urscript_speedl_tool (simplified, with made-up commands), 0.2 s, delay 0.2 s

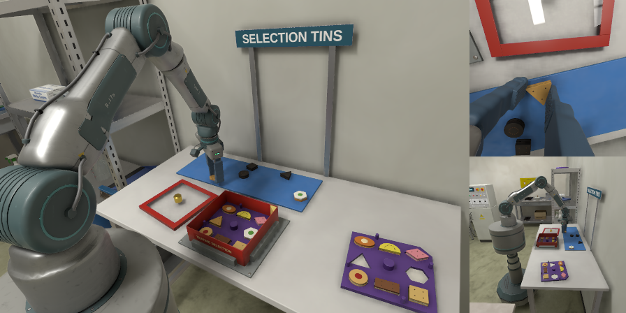R -143 577 933, -4 100 7, -45 -8 89, 36. Base. Camera 611, -5 48 88, 99 11 0

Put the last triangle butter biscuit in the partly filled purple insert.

speedl(in_tool([-0.046, -0.153, -0.117, 0.00, -0.01, -0.04]), a=5)
rq_move(161)
set_base([0.000, 0.000, 0.00])
